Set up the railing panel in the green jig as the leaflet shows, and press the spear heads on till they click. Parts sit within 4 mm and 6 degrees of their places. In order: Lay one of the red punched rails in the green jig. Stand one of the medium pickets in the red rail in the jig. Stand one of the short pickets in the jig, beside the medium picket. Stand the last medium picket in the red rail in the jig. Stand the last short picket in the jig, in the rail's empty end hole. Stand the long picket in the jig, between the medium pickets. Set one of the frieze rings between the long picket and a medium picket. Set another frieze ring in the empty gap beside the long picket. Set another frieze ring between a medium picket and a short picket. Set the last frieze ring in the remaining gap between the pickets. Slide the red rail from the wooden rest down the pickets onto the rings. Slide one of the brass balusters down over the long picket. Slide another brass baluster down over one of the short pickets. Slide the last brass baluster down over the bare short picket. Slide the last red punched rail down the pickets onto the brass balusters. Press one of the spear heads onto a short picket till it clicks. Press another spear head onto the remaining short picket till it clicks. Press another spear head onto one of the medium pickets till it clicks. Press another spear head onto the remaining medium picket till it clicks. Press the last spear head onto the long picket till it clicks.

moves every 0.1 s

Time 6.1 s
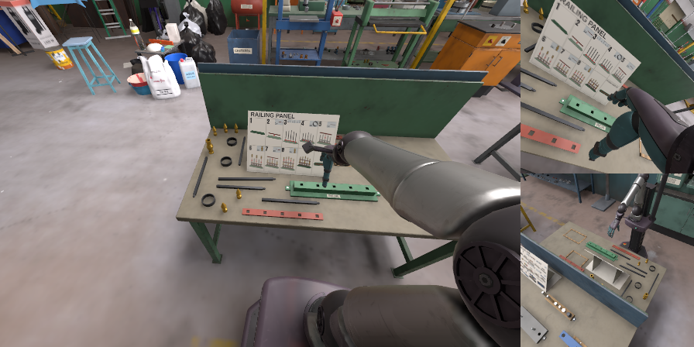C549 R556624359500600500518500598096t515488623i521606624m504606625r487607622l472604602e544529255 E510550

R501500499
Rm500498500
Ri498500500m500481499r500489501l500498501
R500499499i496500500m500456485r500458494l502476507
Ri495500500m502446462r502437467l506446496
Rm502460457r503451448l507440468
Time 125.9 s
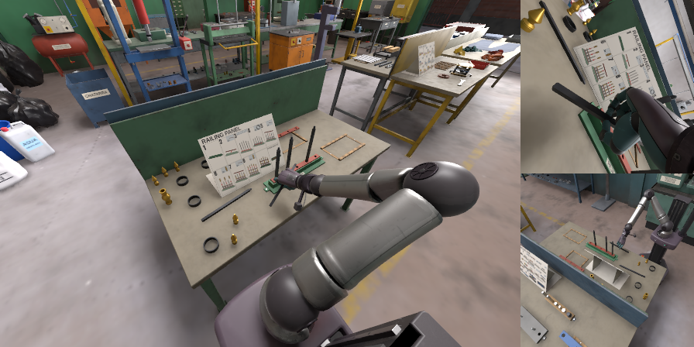C544 R527665398497587549416472545000t518535607i519557609m506540564r490543556l478542551e581565307 E469545

B506446500
B506439500
B506435499
B506433499
B507434500
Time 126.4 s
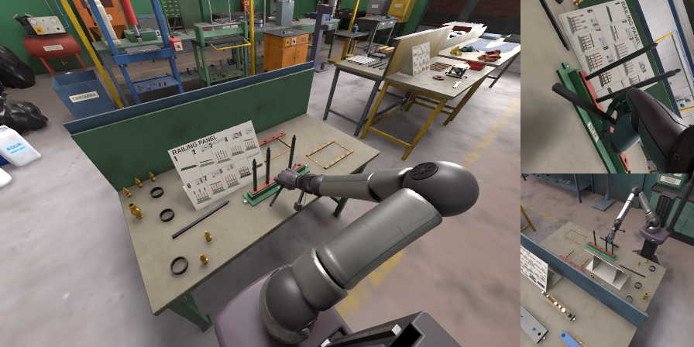C545 R527665398497587548416471545000t518535607i519557609m505540564r490543556l478542551e577565304 E469545

B507437500
B506442500
B505449500
B504458500
B503469500
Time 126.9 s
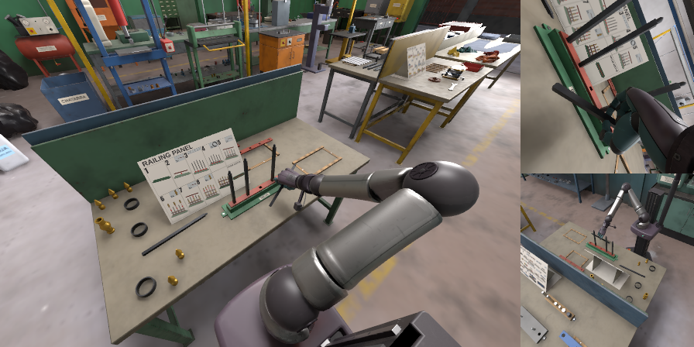C545 R526666397496587548416471545000t518535607i519557609m505540564r490543556l478542551e578565304 E469545

B502481500
B501492500
hold
hold
hold
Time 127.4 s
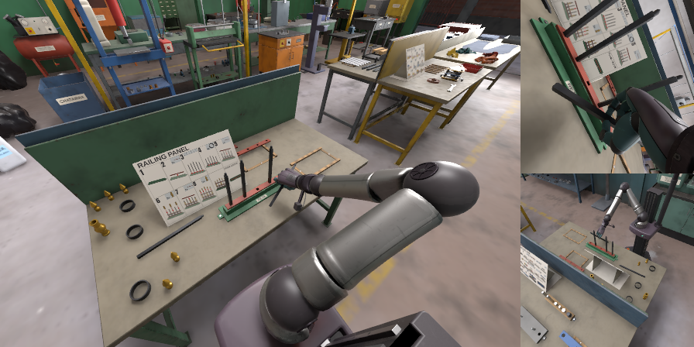C545 R527665398497587548416472545000t518535607i519557609m505540564r490543556l478542551e580565306 E469545

hold
R501497501500498499500
R501494502500495499500
R503488506499490498500
R504483509499485497500
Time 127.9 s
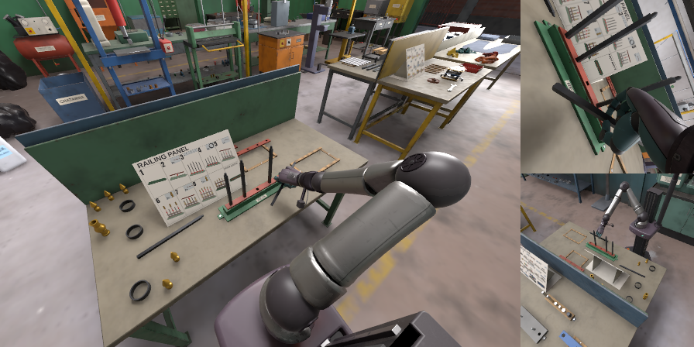C545 R527663399494588548412473539000t518535607i519557609m505540564r490543556l478542551e575561308 E469545

R507475515501480496500
R510470518504475497500
R513466522508473499500
R514465523513473501500e507514512
R513466524520475503500
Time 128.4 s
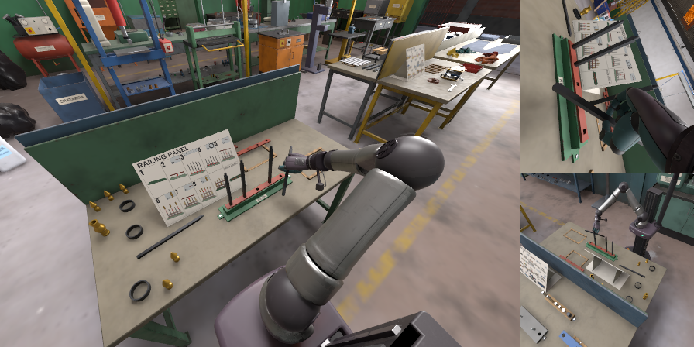C545 R531650408478582552404473502000t518535607i519557609m505540564r490543556l478542551e567558315 E469545

R511467524526477506500
R507470523530480507500
R502474522532482507500
R496479521534483506500e525537509
R493483520535484504500e522539511
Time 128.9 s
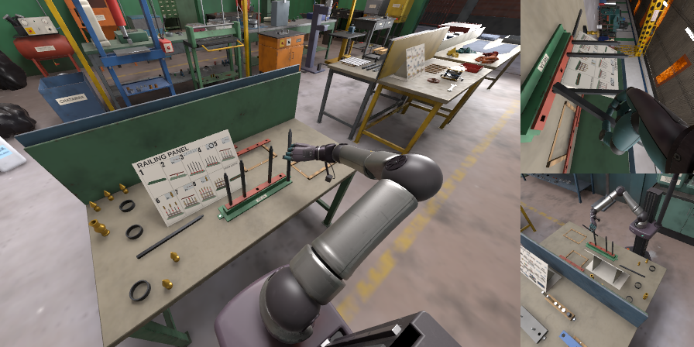C545 R532638419453550573411474462000t518535607i519557609m505540564r490543556l478542551e577571318 E469545

R490489517535485504500e519540513
R489495514534487503500e515540514
R488504510530489503500
R490511507526492503500
R492517503521495503500
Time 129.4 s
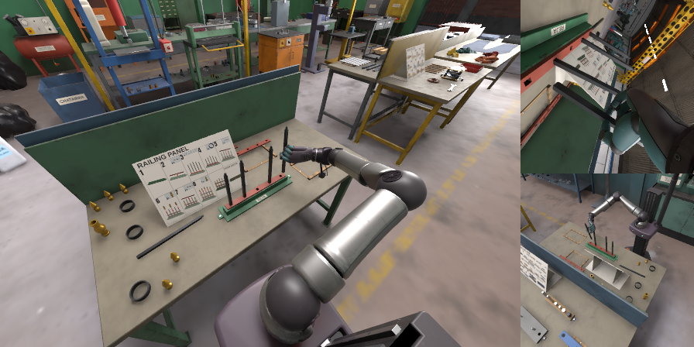C545 R527637425439513578421493439000t518535607i519557609m505540564r490543556l478542551e584587323 E469545

R494519501516497503500
R496519499510499502500
R498516498
R499511498502500500500
R499507498
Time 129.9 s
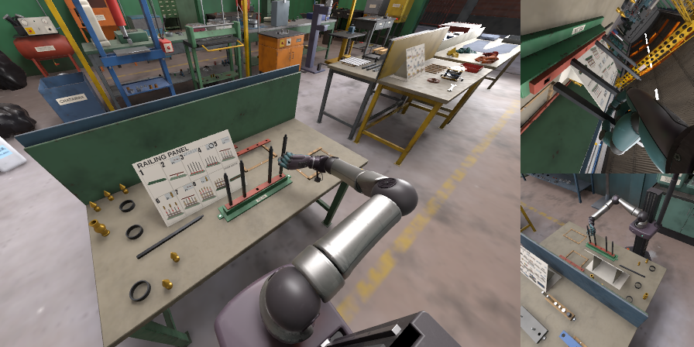C545 R526644425438502578422499438000t518535607i519557609m505540564r490543556l478542551e586597326 E469545

R499503499
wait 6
R500498498
hold
hold
hold
hold
hold
R500499499
R502501498
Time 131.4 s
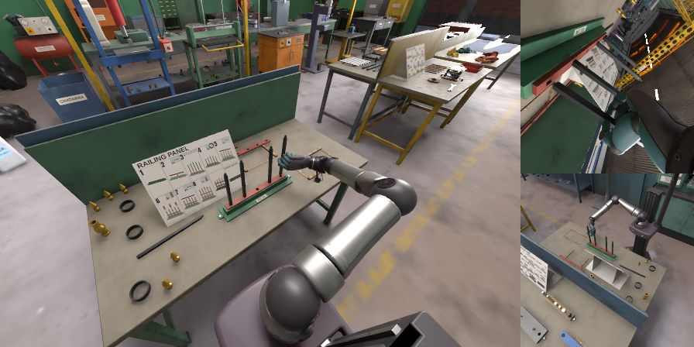C545 R526645425437502578422499437000t518535607i519557609m505540564r490543556l478542551e586597326 E469545

R503502498500499500500
R502503498e496498504
R501503499e495497505
R499504499
R499504499
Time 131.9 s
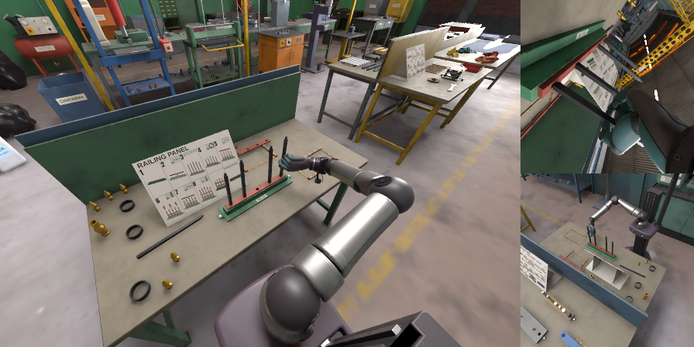C545 R527647425437502577423499437000t518535607i519557609m505540564r490543556l478542551e585597327 E469545

R498504499501500498500
R498504499502500497500
R498505499
R498506498
R499506498
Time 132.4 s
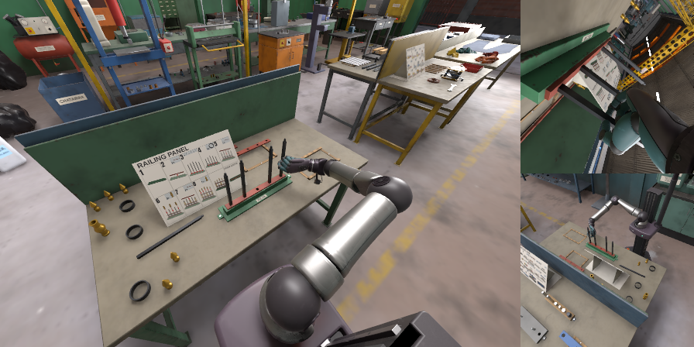C545 R526650425437502577423502437000t518535607i519557609m505540564r490543556l478542551e584598328 E469545

R500506498
R500506498
R500506498
R499506499
R499505499
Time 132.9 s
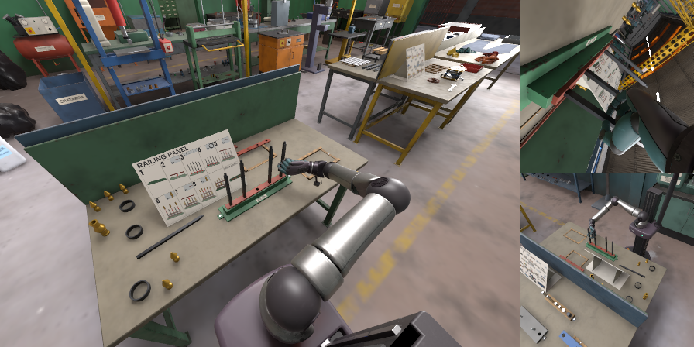C545 R526652425437502577423502437000t518535607i519557609m505540564r490543556l478542551e584599329 E469545

R499505499
R500505498
R500506498
R500506499
R500505499
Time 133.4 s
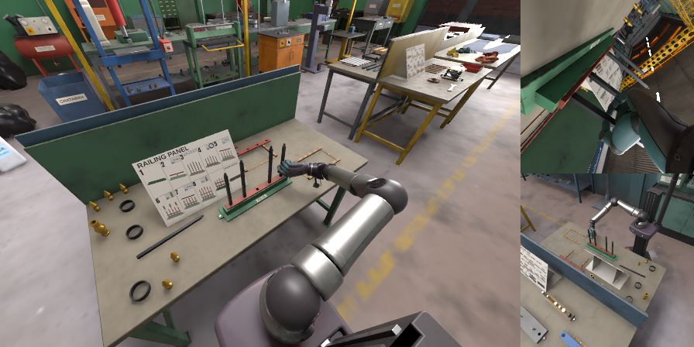C545 R526656425437502577423502437000t518535607i519557609m506540564r490543556l478542551e584601329 E469545

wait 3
Rt502517489i504482487
Rt500506497i501493496
R499499499t500499500i500501500
Rt500497500i500503500
Rt500495500i500505500
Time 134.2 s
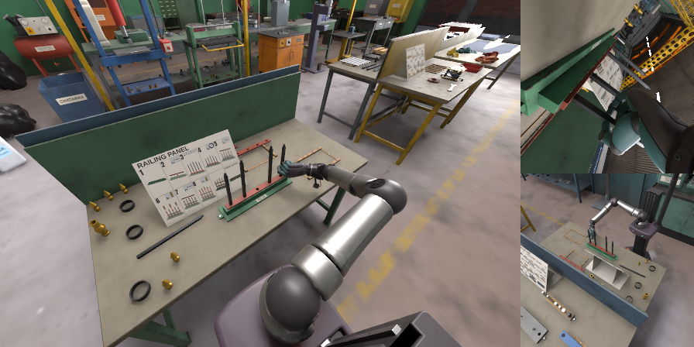C545 R526656425437502577423502437002t518533607i518558609m505540564r490543556l478542551e584602330 E469545

Rt499490501i499511499m500501505r500498504l500499504
Rt499495500i499508499m501501506l500499503
Rt499499499i499504499m501501506r500498507l501498506
Rt500502499m500502505r500499504l500499503
Rm500502504r500500504l500500503
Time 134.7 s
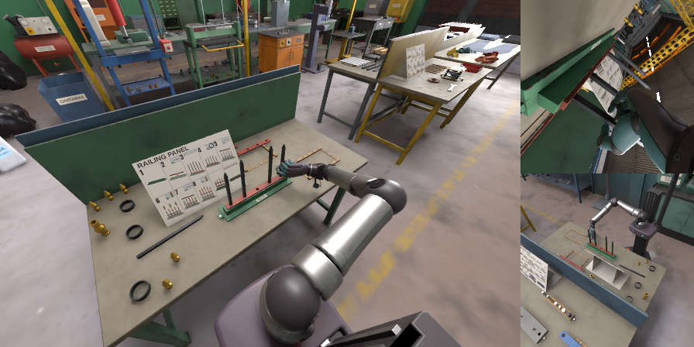C545 R526656425437502577423502437013t517527606i517567608m506542571r490541562l478539556e584602330 E469545

Rr500500502l500500502
Rr500500502
Rr500500502l501500501
Rl501500501
R500499498r500499501
R502499497
R504499494
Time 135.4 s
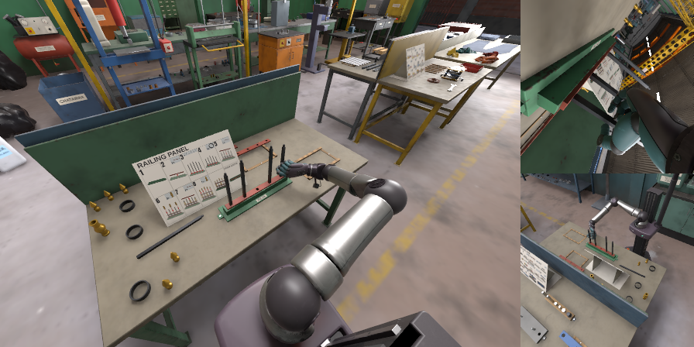C545 R526656425437502577423502437013t517527606i517567608m506543574r490540566l479539559e584602330 E469545

R506499489
R507498482499501499500e509491485
R505496474496502498500e511482478
R501495466492504496500e510471473
R493493458487505494500e505457469
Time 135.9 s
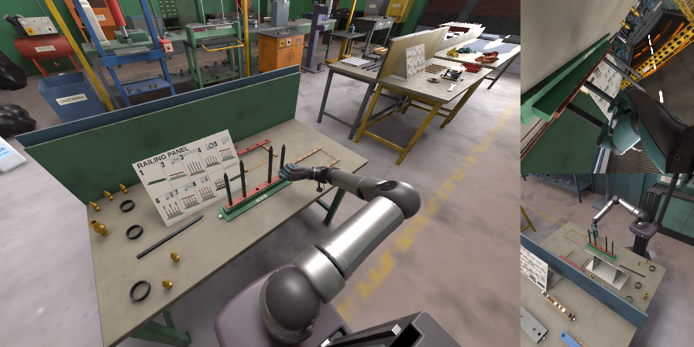C545 R528656417439507579421501439013t517527606i517567608m506543574r490540566l479539559e588596323 E469545

R484493453482507492500e497446468
R472492449476509490500e486436470
R463493447472510489500e474430474
R457493447468511489500e462428479
R454494449467512489500e452431484
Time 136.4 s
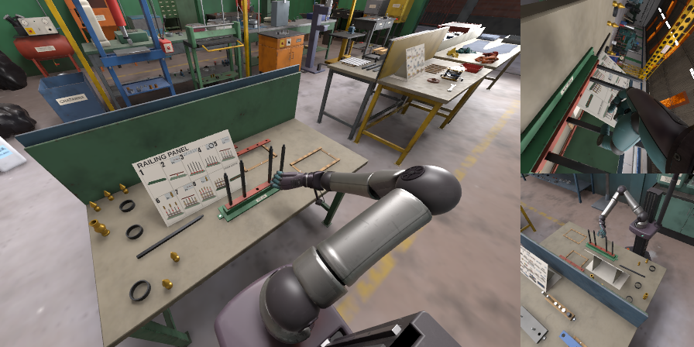C545 R517654396453542577413493451013t517527606i517567608m506543574r490540566l479539559e581570311 E469545

R453495451466512489500e444436488
R453496453466513489500e437442490
R453496456466514489500e433449490
R452495458466515489500e431456489
R450494460467517490500
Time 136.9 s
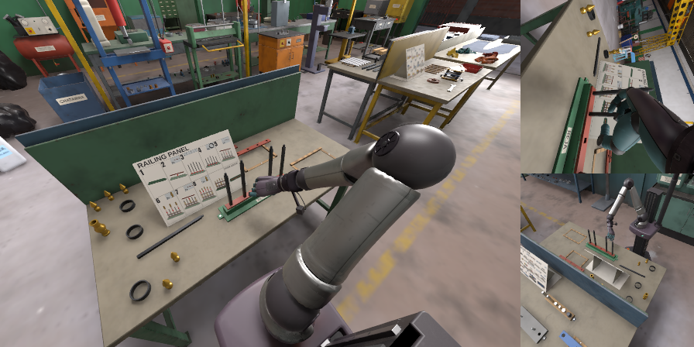C545 R500654378474579556405488472013t517527606i517567608m506543574r490540566l479539559e555545306 E469545

R449493461468519491500
R447492463470521493500
R445492465472523494500
R442493469476525496500
R440496472479526498500
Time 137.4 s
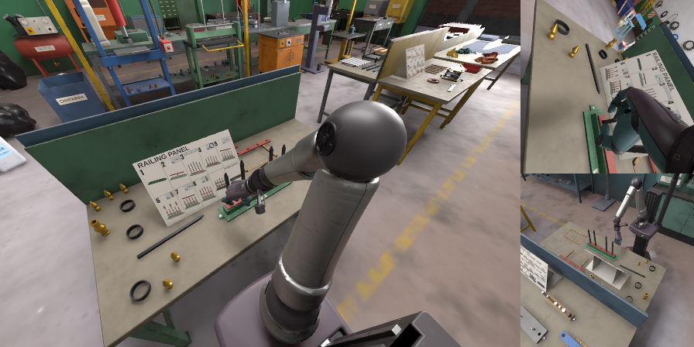C545 R476652359497599516401496509013t517527606i517567608m506543574r490540566l479539559e530535300 E469545

R439500476483527500500e476498502
R437505479486527502500
R437510484488526504500
R436515487490524505500
R438521490492521506500
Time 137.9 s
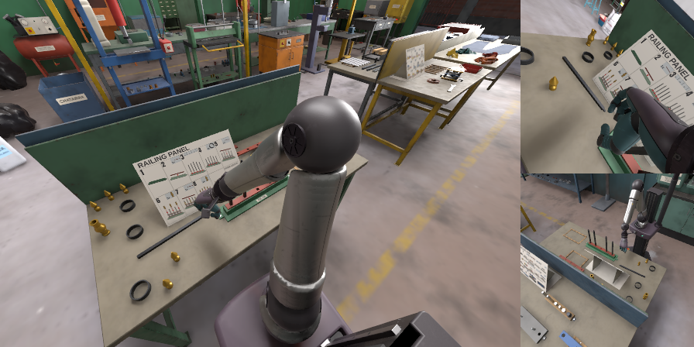C545 R449655350497600495411499546013t517527606i517567608m506543574r490540566l479539559e519536306 E469545

R439525492493519506500
R440529494494518506500e486539569
R442531496494516506500
R444532497494514505500
R450530498495512505500
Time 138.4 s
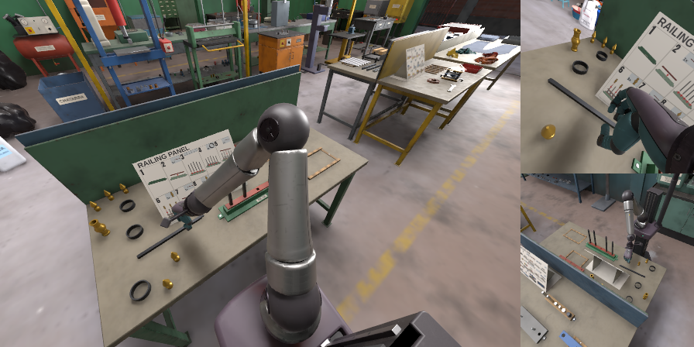C545 R423668347487598487426499567013t517527606i517567608m506543574r490540566l479539559e511551332 E469545

R458527498496510504500
R467522498496508503500
R477516499497505502500
R486510499498503502500
R493505500
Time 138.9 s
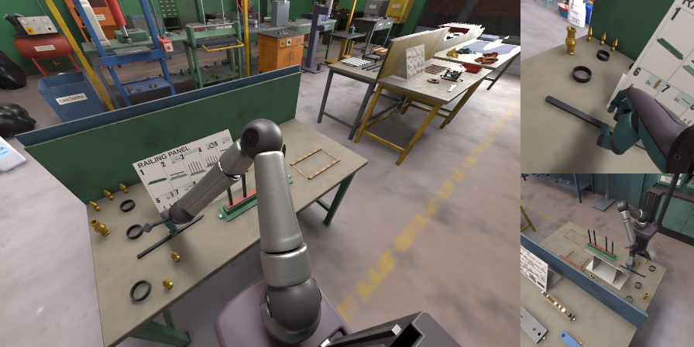C545 R409677346482597483434501575013t517527606i517567608m506543574r490540566l479539559e502565344 E469545

R498501500500501501500
hold
hold
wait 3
R502499501
hold
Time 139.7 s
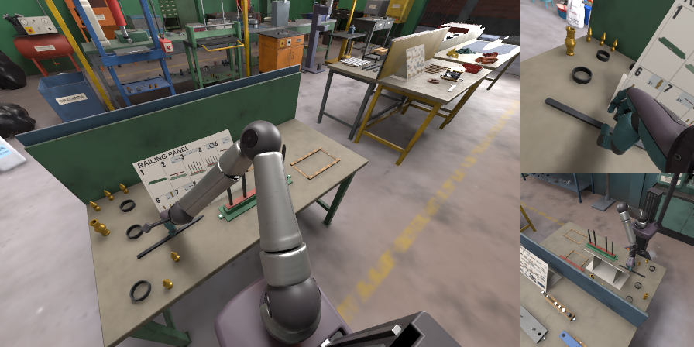C545 R408677346481597483434500575013t517527606i517567608m506543574r490540566l479539559e502567344 E469545

hold
hold
R501500500
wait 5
R501503499t500502499i500498499
R501508499t500506498i501494498m500500498r500501498l500500499
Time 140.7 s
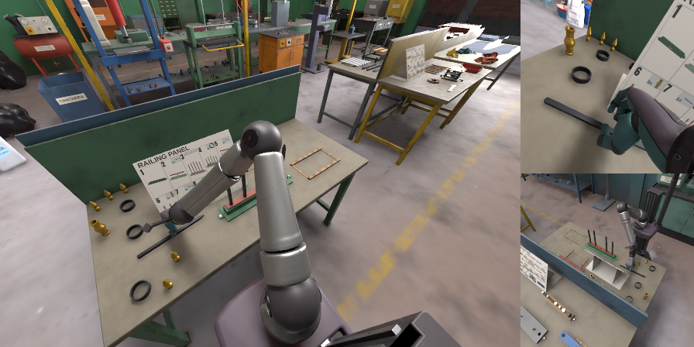C545 R408678347481597483434500575012t517528606i517567607m506543574r490540566l479539559e502567345 E469545

R501516499t500502499i500498499m500501500r500501500l500499500
R501522499t501507498i501494498m500500498r500500498l500500499
R502524499t500499501i500499501m500500501r500500501l500500501
R502522499t501503499i501495499m500500499r500500498l500500499e496522512
R501517499t499496502i499503502m500500502r500500501l500500501
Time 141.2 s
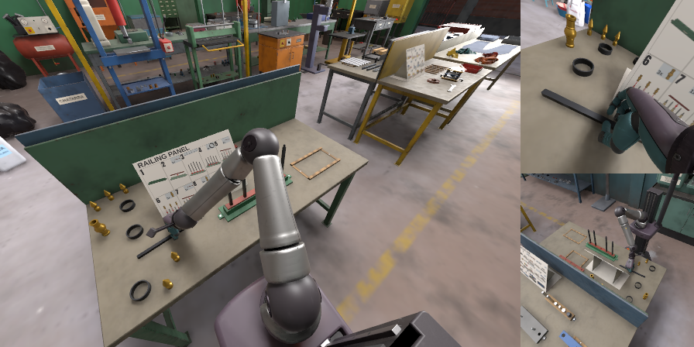C545 R409686347481597483434500575005t518533605i518561606m506543572r490540565l478539559e501576350 E469545

R501511499r500500501
hold
R501502500t500498500
R501500500
hold
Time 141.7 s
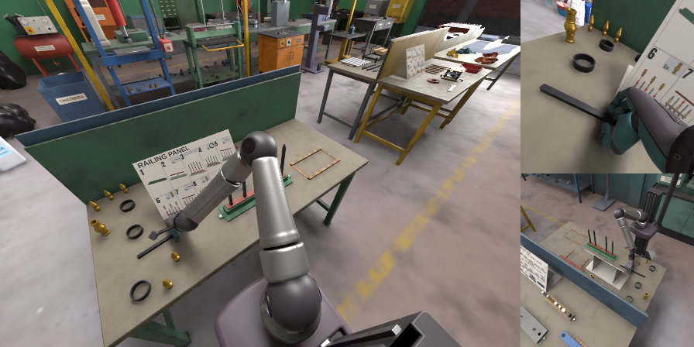C545 R409689346481597483434500575010t517529606i518564608m506543574r490540566l478539559e500578352 E469545

hold
Rt500505500i500495500
hold
Ri500495500
Ri500495500
Rt500497500i500495500
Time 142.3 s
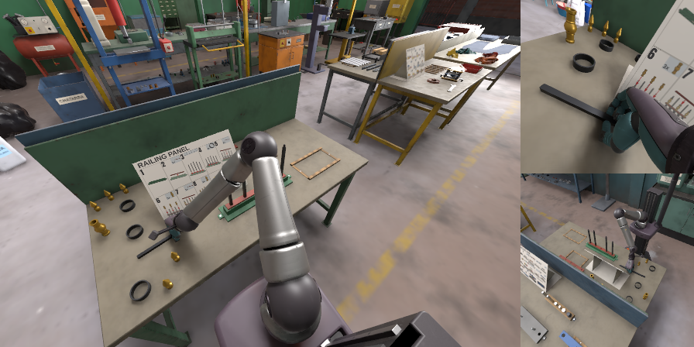C545 R409689347481597483434500575003t517533606i518558609m506543574r490540566l478539559e500578352 E469545

Rt500498500i500499499
Rt501508496i502492495m500500499r500500499l501500499
Rt502517491i503485489m500500497r500500497l501500497
Rt503522487i504480485
Ri504480485m500500497r500500497l501500497
Rt503522487i504478485m500500497r500500497
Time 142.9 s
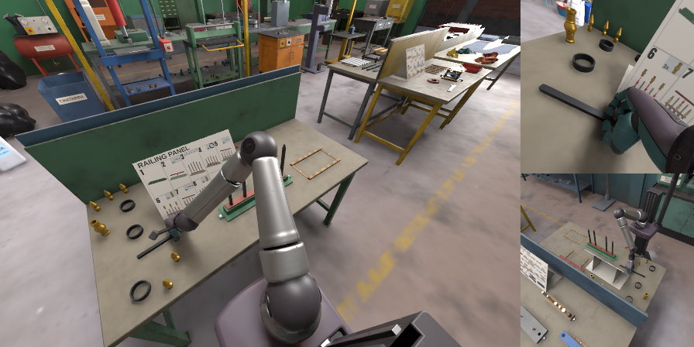C545 R409689346481597483434500575001t518534606i519557608m506543571r490540563l479539557e500578352 E469545

Rt503522486m500500497l501501498
Ri505478484m500500497r500500497l500500498
hold
Rm500500497r500501497l500500498
hold
